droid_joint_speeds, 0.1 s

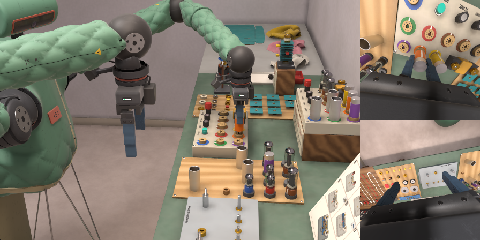R joints 15 118 5 116 124 -96 25, 508 -539 347, 0 0 -100, 0 100 0, 110. L joints 111 34 -108 105 -75 81 -112, 748 77 103, 0 0 -100, -2 100 0, 29. Torso joints 488. Base. Camera 676 -1408 793, -8 90 -42, 100 7 -3

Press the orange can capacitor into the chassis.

[0.00, 0.00, 0.00, 0.00, 0.00, 0.00, 0.00, 0.00, -0.03, 0.01, -0.01, 0.02, -0.03, -0.02, 0.01, 0.99, 0.000, 0.000, 0.000, 0.00]
